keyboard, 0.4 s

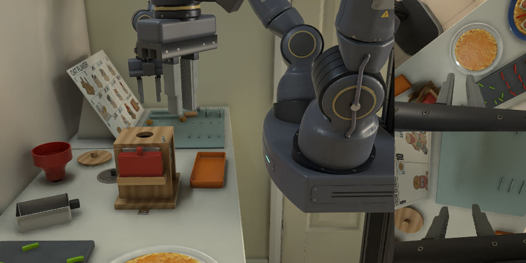R -154 319 1179, 0 100 0, 98 0 19, 38. L -28 162 562, 0 100 0, -67 0 -74, 19. Base. Camera 1304, -1 34 94, 100 4 0

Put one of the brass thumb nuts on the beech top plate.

R> a17 f26 w89 q4
